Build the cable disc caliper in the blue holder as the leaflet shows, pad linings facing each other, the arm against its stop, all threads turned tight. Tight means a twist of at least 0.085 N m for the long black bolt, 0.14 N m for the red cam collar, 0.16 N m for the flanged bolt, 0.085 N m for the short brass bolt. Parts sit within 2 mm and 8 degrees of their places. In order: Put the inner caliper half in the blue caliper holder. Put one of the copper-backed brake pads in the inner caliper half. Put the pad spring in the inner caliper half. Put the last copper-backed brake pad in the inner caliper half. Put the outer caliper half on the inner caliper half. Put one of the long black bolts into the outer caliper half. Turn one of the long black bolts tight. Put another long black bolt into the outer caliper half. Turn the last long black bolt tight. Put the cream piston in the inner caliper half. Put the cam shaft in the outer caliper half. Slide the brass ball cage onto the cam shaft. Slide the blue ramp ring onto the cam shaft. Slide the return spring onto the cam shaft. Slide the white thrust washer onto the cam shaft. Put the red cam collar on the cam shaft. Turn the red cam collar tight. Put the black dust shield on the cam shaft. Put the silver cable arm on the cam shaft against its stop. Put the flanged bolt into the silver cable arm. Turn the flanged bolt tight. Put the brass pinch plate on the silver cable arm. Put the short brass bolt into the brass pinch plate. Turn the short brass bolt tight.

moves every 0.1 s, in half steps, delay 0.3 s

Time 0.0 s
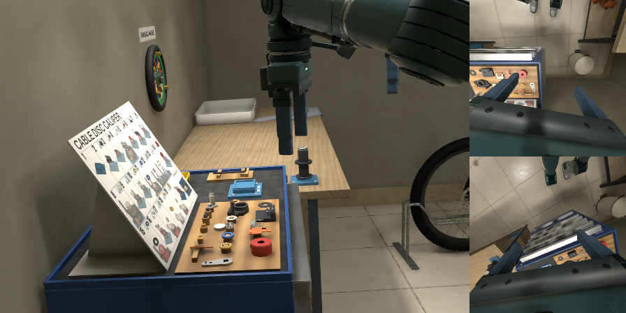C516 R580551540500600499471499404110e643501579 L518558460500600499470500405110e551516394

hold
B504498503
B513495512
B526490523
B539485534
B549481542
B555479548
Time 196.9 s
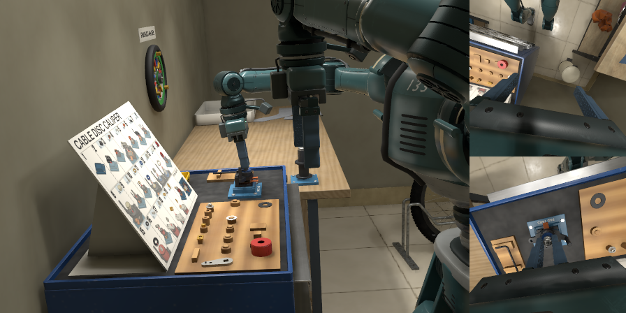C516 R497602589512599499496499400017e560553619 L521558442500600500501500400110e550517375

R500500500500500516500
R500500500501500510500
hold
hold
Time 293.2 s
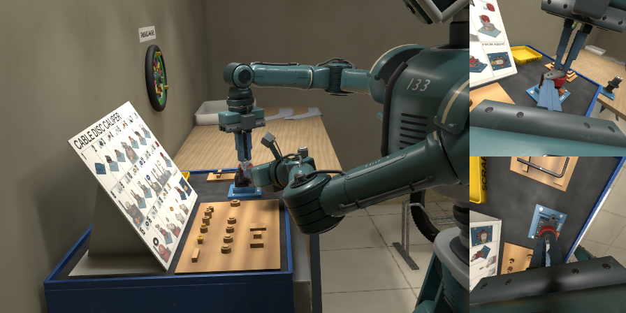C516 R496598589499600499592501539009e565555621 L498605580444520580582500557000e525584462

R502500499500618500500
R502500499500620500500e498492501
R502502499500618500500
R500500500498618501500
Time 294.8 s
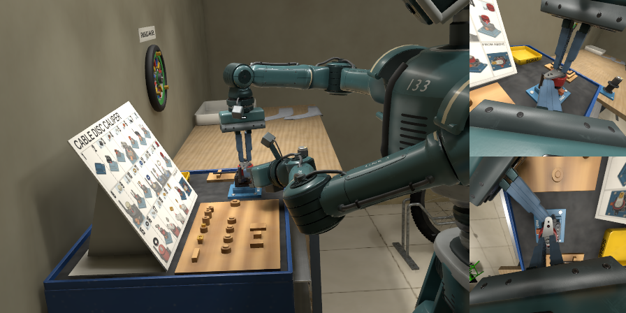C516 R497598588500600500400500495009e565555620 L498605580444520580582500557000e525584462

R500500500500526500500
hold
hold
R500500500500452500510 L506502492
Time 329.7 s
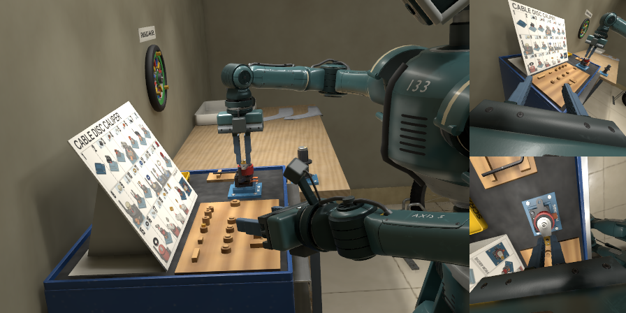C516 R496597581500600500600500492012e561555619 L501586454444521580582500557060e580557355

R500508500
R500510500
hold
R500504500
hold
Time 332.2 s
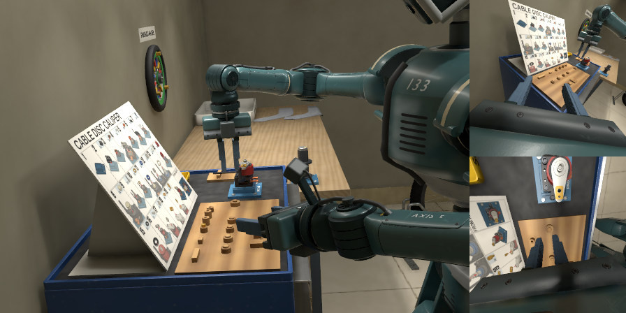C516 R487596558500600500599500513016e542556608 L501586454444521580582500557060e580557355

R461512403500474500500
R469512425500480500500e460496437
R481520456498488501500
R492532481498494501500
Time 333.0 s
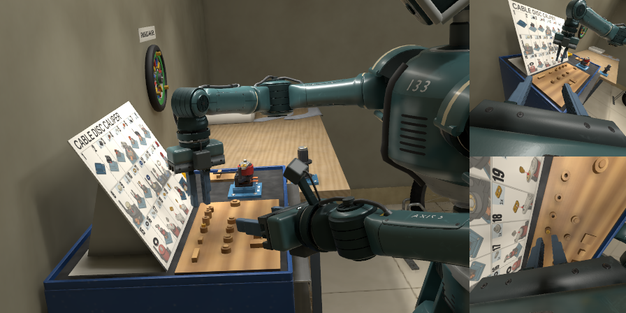C516 R473603522500600500589500546016e519559581 L501586454444521580582500557060e580557355

R501522502
hold
R500500500
hold
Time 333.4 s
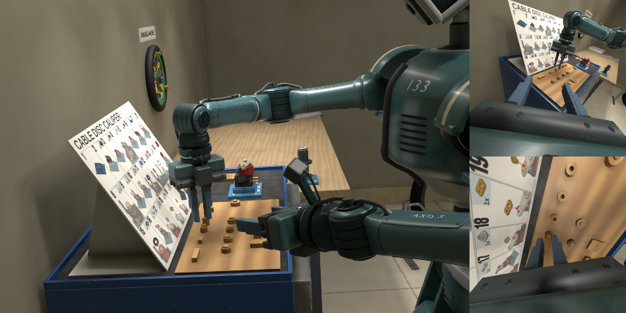C516 R473610521500600499589500546016e519563581 L501586454444521580582500557060e580557355

hold
R500504500
R501508502
R501510502
R500510500
hold
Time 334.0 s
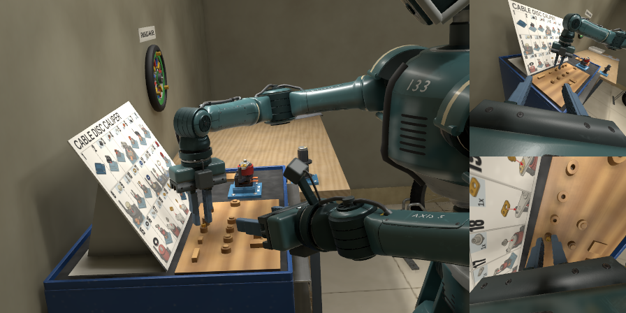C516 R473612521500600499589501546016e520564581 L501586454444521580582500557060e580557355

R500502500
R500500500500500500483
hold
hold
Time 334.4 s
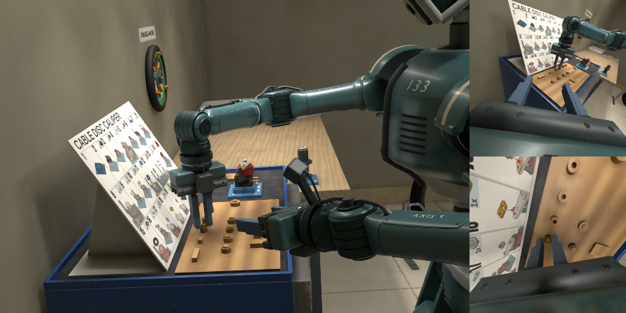C516 R473614521500600499589500546016e520564581 L501586454444521580582500557060e580557355

hold
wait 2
R500476500
R500448500
R501426502500498500500
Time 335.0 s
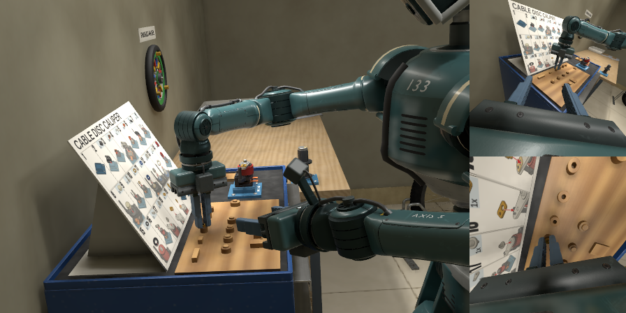C516 R473614522500600499589500546008e520564581 L501586454444521580582500557060e580557355

R505420509500492500500
R518442547500468500500
R534468588500442500500e546482577
R543484615500428500500e565488594
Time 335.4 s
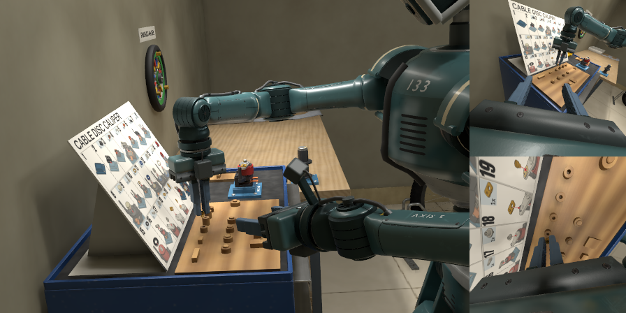C516 R473604522500600499589501547008e519560582 L501586454444521580582500557060e580557355

R547486622500424500500e575492591
R550488622502422499500e580494584
R550488622502420499500e587492576
R547488619502422499500e592492567
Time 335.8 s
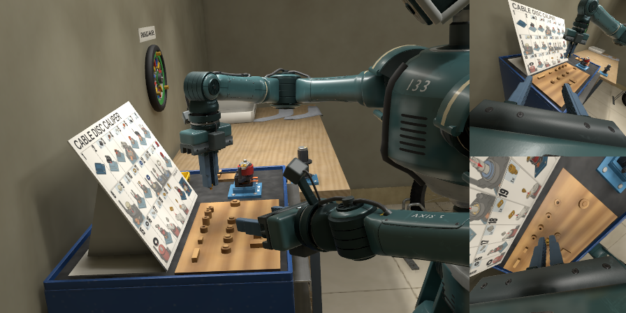C516 R479595538499600499566501575008e528556595 L501586454444521580582500557060e580557355

R545488616502424499500
R538494599502436499500
R529500575500452500500
R516514544500472500500
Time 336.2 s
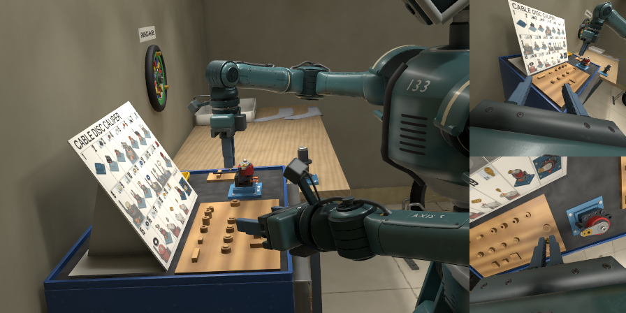C516 R489593564499600500515500599008e546555612 L501586454444521580582500557060e580557355

R507526518502486499500
R501522504
hold
hold
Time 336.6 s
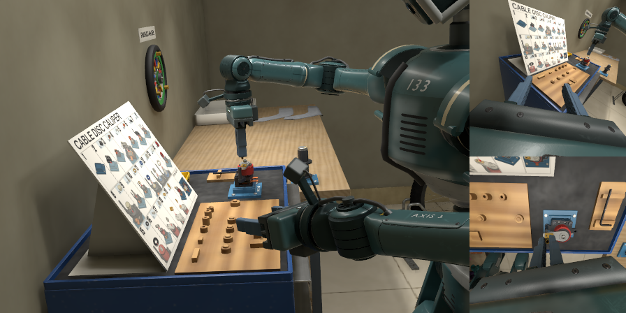C516 R495593581499600499478500598008e560554619 L501586454444521580582500557060e580557355

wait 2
R500502500
R501504502
R501506502
R500506500
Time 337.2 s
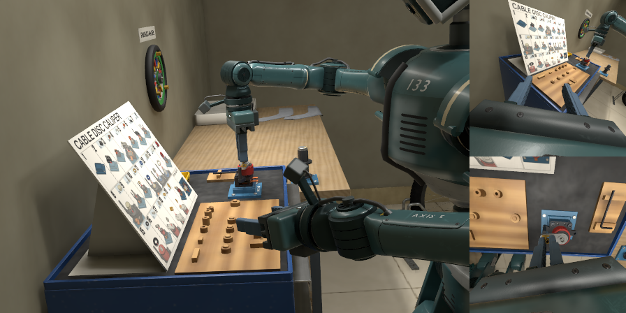C516 R495596581499600500476500597008e560555619 L501586454444521580582500557060e580557355

R500506500
R500506500
hold
hold
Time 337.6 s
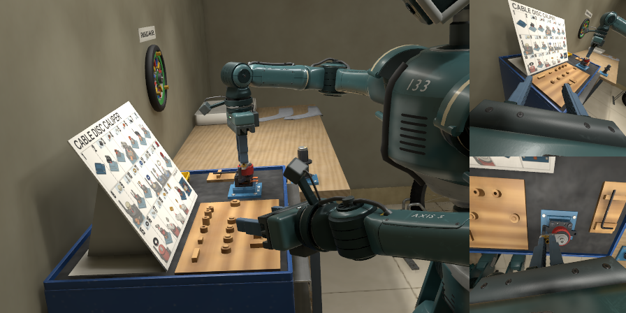C516 R496597581500600500476500597008e561555619 L501586454444521580582500557060e580557355

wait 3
R500502500498548501500
R500502500498596501500
R500502500500614500500
R500502500500614500500
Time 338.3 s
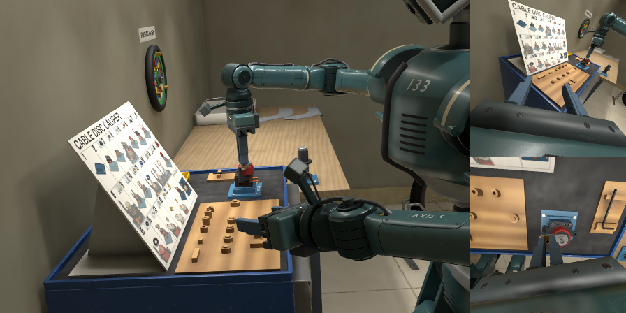C516 R496597581500600500476500597008e561555619 L501586454444521580582500557060e580557355

R498502501500614500500e501494502
R500502503500616500500
R501502502500618500500
R501502502500616500500
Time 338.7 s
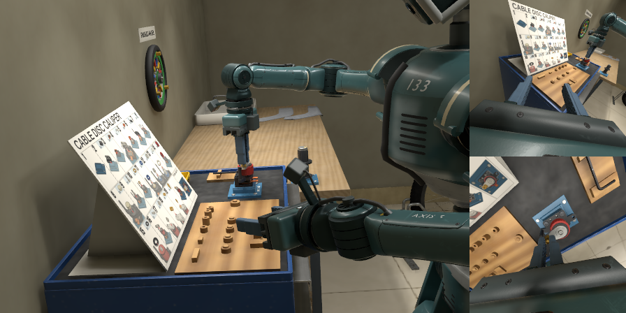C516 R496597581499600500550500587008e561555619 L501586454444521580582500557060e580557355

R501502502500616500500
R501502502500616500500
R501502502500616500500
R501502502499616498500e503494503
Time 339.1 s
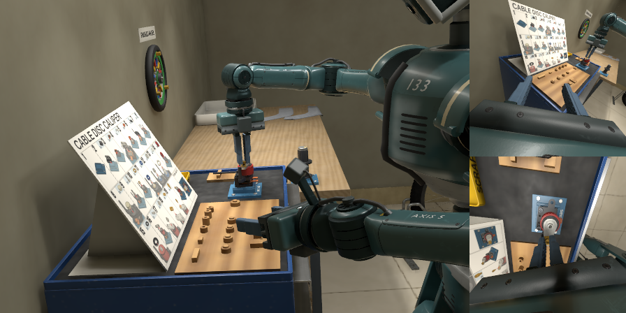C516 R496598582499600500598501519008e561555619 L501586454444521580582500557060e580557355

R501502502497618500500
R503502500500618500500
R502502499500616500500
R502502499500616500500
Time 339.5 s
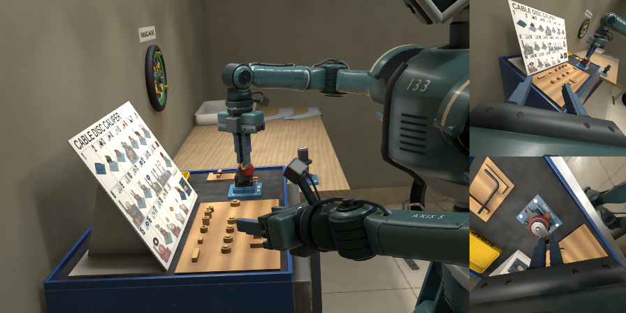C516 R496598582499600499579500439008e561555619 L501586454444521580582500557060e580557355

R500502500499616498500
R500502500499616498500
R500502500500616500500
R500502500500616500500e501494502
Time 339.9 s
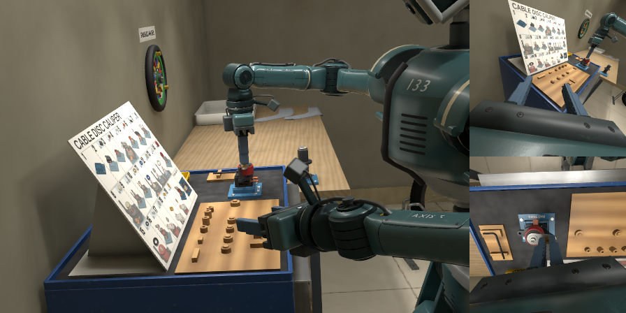C516 R496598582499600500505500400008e562555619 L501586454444521580582500557060e580557355

R499502498498616501500
R499502498498614501500
R499502498500616500500
R499500498500616500500
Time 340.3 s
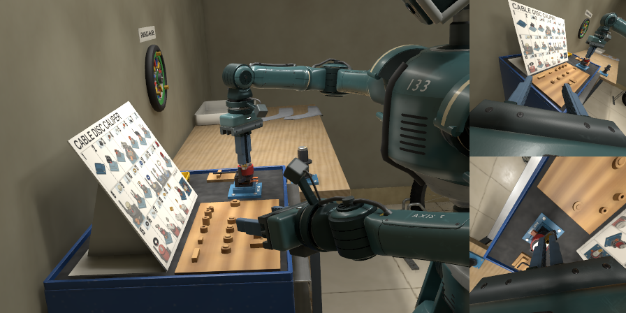C516 R496598582499600500428499431008e562555619 L501586454444521580582500557060e580557355

R500500500500614500500
R500500500498608501500
R500500500500568500500
R500500500500524500500
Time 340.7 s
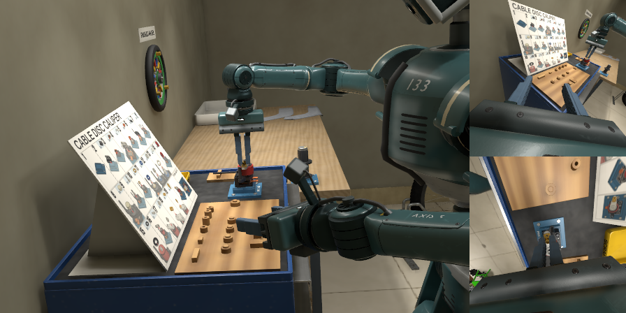C516 R496598581499600500400499509008e561555619 L501586454444521580582500557060e580557355

hold
hold
R500502500500500500500
hold
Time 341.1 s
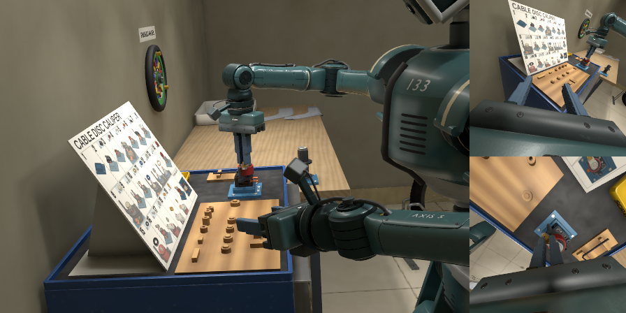C516 R496598581499600500418499557008e561555619 L501586454444521580582500557060e580557355

hold
R500500500499452498510e498492501
R500500500499402498508
R500498500500384500500
R502500499500382500500
R500500500500382500500
